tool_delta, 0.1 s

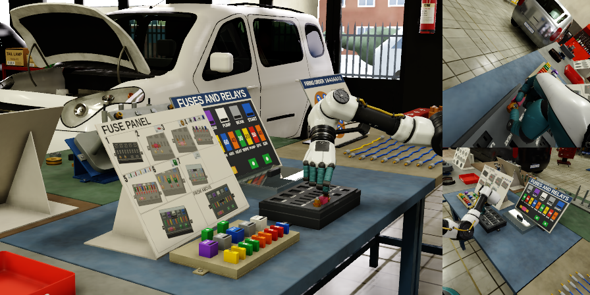R 258 398 1436, -3 99 -14, -21 -14 -97, 6, tips 18 32 106, 18 63 108, 7 43 74, -10 40 66, -22 39 60. Base. Camera 457, 0 19 98, 100 -1 0

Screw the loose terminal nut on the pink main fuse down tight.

R501501502500505467499t500500500i500500500m500500500r500500500l500500500 B500500500
